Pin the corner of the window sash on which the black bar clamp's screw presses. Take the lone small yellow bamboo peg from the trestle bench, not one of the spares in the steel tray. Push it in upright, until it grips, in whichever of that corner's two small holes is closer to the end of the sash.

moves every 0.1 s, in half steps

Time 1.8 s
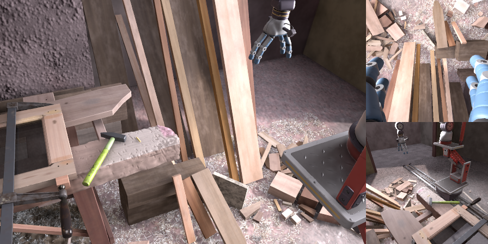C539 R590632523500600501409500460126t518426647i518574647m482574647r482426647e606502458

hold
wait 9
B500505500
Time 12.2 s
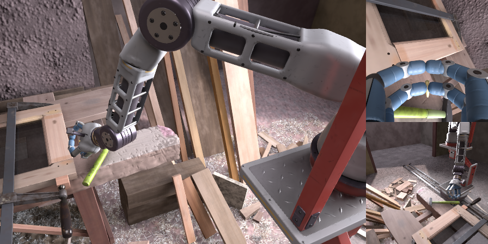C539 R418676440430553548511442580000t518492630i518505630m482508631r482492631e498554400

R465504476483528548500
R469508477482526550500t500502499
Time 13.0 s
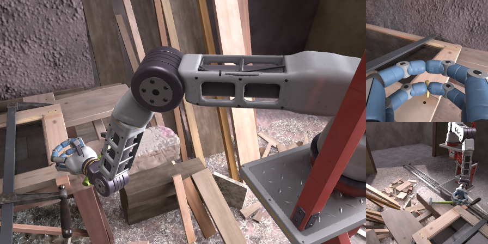C539 R409680434424514563563493577000t518492630i518505630m482508631r482492631e494582388

R497520496494506524500
R499516497497502514500t500501500
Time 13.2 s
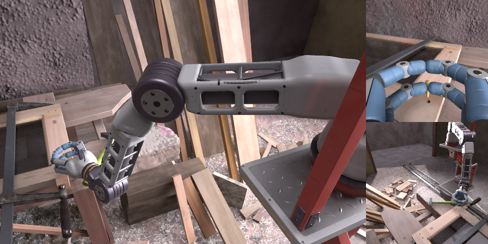C539 R409682434424511564564498577000t518492630i518505630m482508631r482492631e494588387

R500508500
Rt500501499
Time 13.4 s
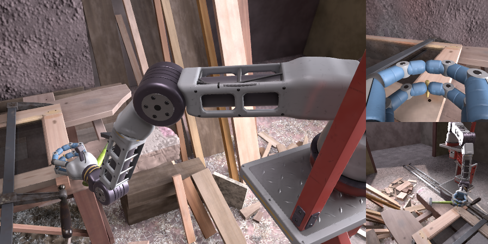C539 R409683434424509564564500577000t518492630i518505630m482508631r482492631e494591387

hold
hold
R502504501
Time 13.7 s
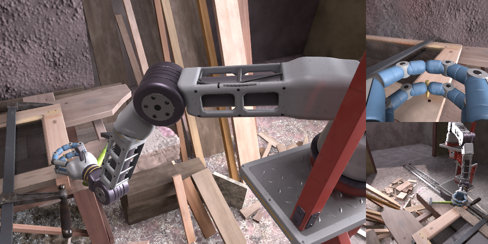C539 R409683434424509564564500577000t518492630i518505630m482508631r482492631e494591387

R501508503
R503510504
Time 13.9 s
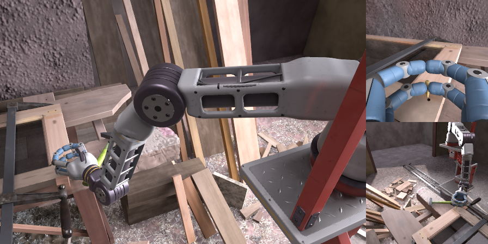C539 R409683434424509564564500577000t518492630i518505630m482508631r482492631e494591387

R503508504t500502500
R499508502
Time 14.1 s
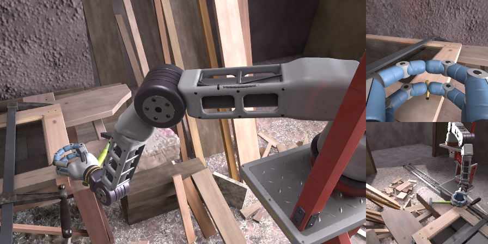C539 R410684434424509564564500577000t518492630i518505630m482508631r482492631e495592387

R496510503
R496510503
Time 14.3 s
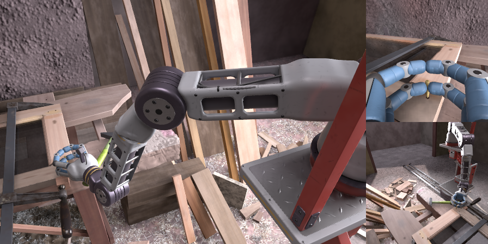C539 R409685435424509564564500577000t518492630i518505630m482508631r482492631e495594387

R497508501
R500506500
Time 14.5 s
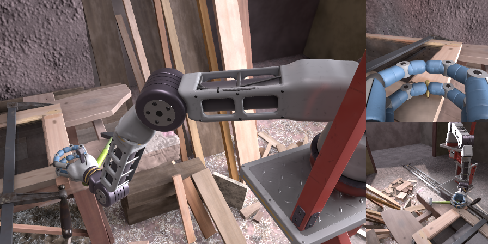C539 R409686435424509564564500577000t518492630i518505630m482509631r482492631e495595387

Rt500501499
R501504498
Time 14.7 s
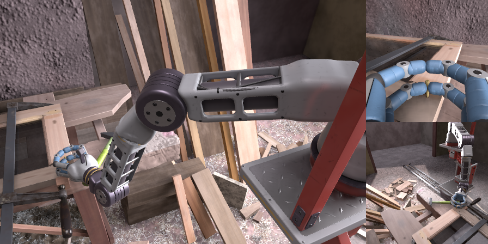C539 R409686435424509564564500577000t518492630i518505630m482509631r482492631e495595387

R501502498
hold
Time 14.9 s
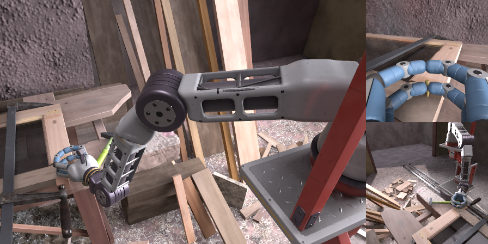C539 R409687435424509564564500577000t518492630i518505630m482509631r482492631e495595387

hold
Rt500501499
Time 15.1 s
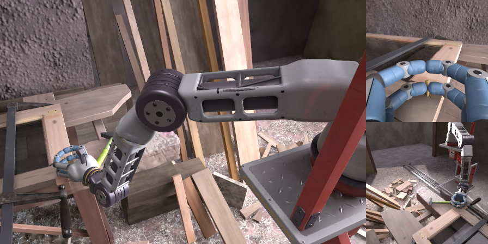C539 R409687435424509564564500577000t518492630i518505630m482509631r482492631e495595387

Rt500499499i500501499m500498498r500501498
Rt500496500i500506500m500502499r500497499
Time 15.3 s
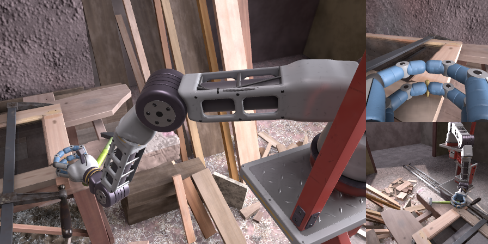C539 R409687435424509564564500577000t518492630i518505630m482509631r482492631e495595387

Rt500494501i500508501m500505500r500495500
Rt500495501i500507501m500506500r500495500
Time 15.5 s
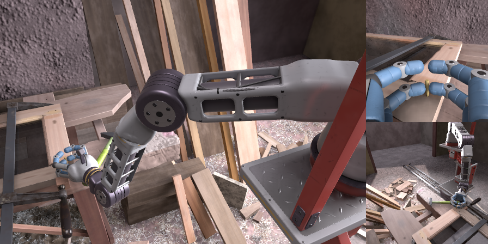C539 R409687435424509564564500577007t518488630i518511630m482511630r482489630e495595387

R500500500
Rm500502500r500498500
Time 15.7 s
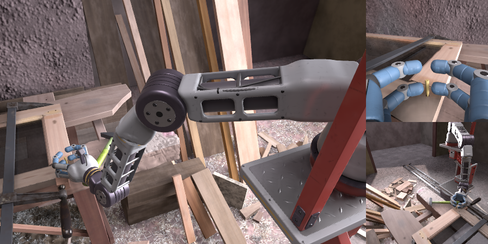C539 R409687435424509564564500577011t518486631i518513631m482514630r482486630e495595387

hold
R500498500
R500490500
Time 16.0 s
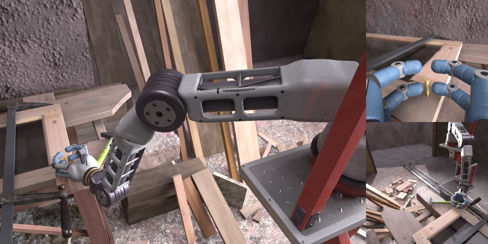C539 R409687435424509564564500577011t518486631i518514631m482514630r482486630e495595387

R500480500
R501476503
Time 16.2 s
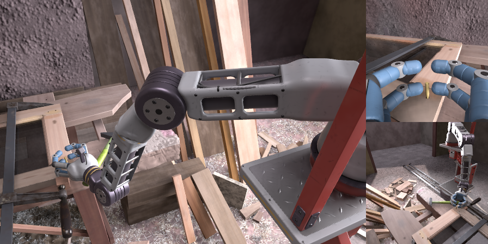C539 R409685435424509564564500577012t518486631i518514631m482514630r482486630e495593387

R502480505
R503488515
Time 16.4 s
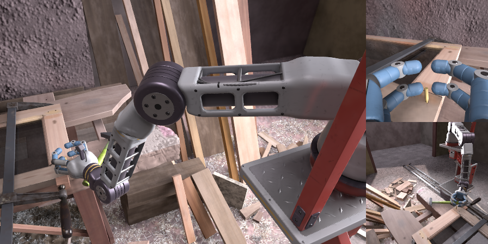C539 R409682435424509564564500577012t518486631i518514631m482514630r482486630e495590388

R505494525
R505500525
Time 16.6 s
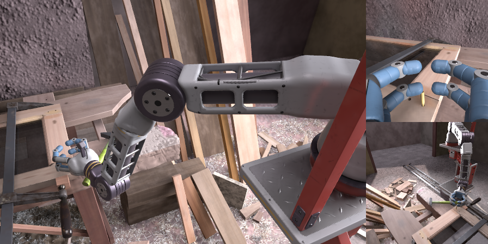C539 R410682438424509564564500577012t518486631i518514631m482514630r482486630e495590390

R506504519
R501506510
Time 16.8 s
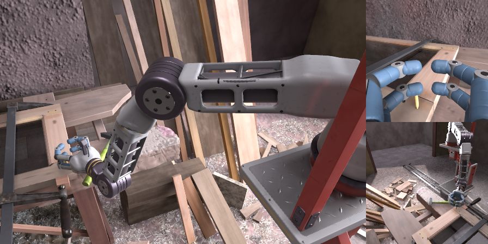C539 R410682440424509564564500577012t518486631i518514631m482514630r482486630e495590391

R501508503
R501506498
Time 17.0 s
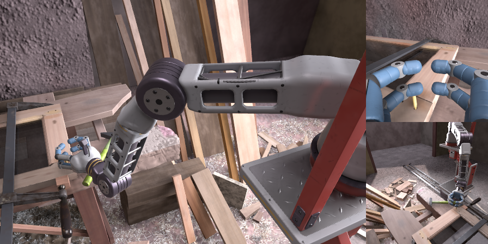C539 R410683440424509564564500577012t518486631i518514631m482514630r482486630e495591392

R504506497
R506510497
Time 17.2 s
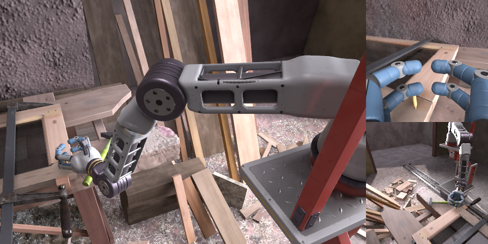C539 R411683440424509564564500577012t518486631i518514631m482514630r482486630e495591391

R506512497
R506518497
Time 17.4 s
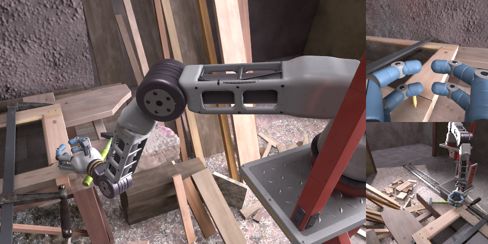C539 R411683440424508564564500577012t518486631i518514631m482514630r482486630e495591391

R506524497
R506530497
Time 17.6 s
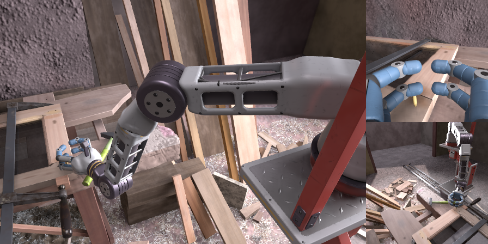C539 R411684440424508564564501577012t518486631i518514631m482514630r482486630e496592391

R508534498
R508538498
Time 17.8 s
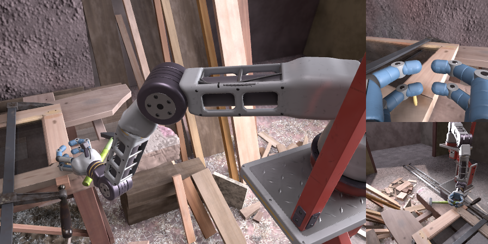C539 R411684440424508564564501577012t518486631i518514631m482514630r482486630e496594391

R511540497r500500501
hold
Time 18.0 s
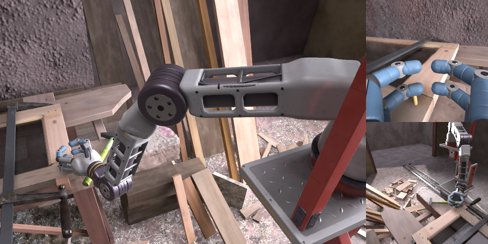C539 R411685440424507564564502577012t518486631i518514631m482514630r482487630e496594391

hold
R508524498
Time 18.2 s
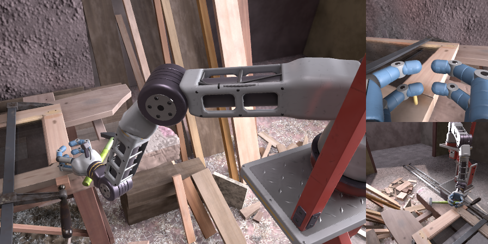C539 R411685440424508564564503577012t518486631i518514631m482514630r482487630e496594391

R505510498r500499501
R503492499
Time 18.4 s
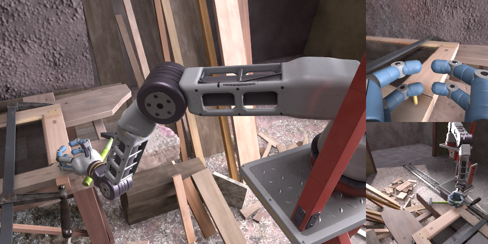C539 R411685440424509564564502577012t518486631i518514631m482514630r482487630e496593391

R503470499t500499500i500502500m500502500r500497501
R506448494t500495500i500506500m500505500r500493501
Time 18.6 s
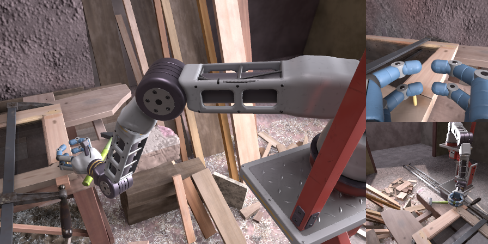C539 R411682440424509564564501577012t518486631i518514631m482514630r482486631e495589392

R510438490t500492500i500509500m500508500r500491500
R518442483t500493500m500507500
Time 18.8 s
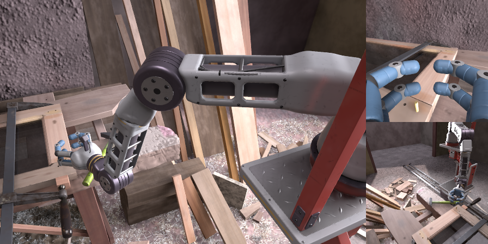C539 R412676439424509564564500577021t518481631i518518631m482518630r482481632e494582391

R525450479m500505500r500496499
R524464481t500498500
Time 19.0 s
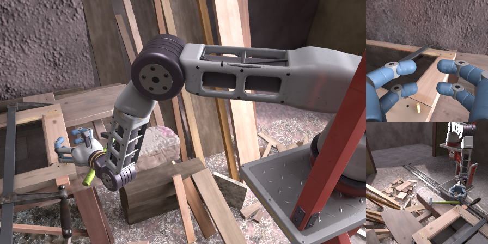C539 R415670436424509564564500577028t518478631i518522631m482522631r482478631e494575390

R518478487
R509490491
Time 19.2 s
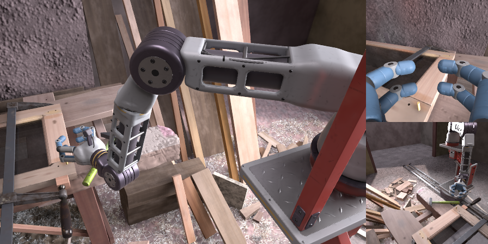C539 R417667435424509564564500577029t518477631i518523631m482523631r482477631e493572389

hold
hold
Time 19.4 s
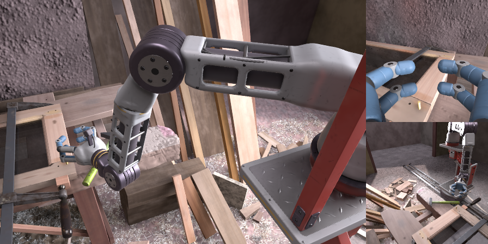C539 R418667434424509564564500577030t518477631i518523631m482523631r482477631e493571389

hold
hold
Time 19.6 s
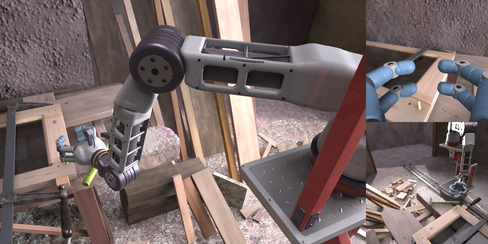C539 R418667434424509564564500577030t518477631i518523631m482523631r482477631e493571389

hold
hold
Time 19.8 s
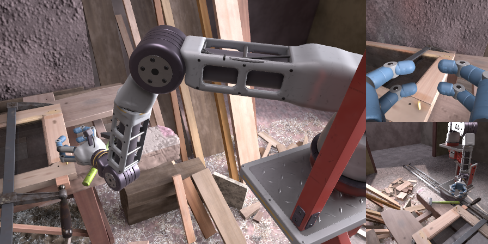C539 R418667434424509564564500577030t518477631i518523631m482523631r482477631e493571389

hold
hold
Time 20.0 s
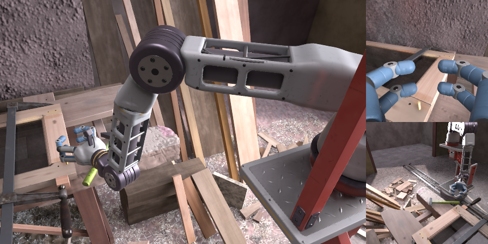C539 R418667434424509564564500577030t518477631i518523631m482523631r482477631e493572389

done
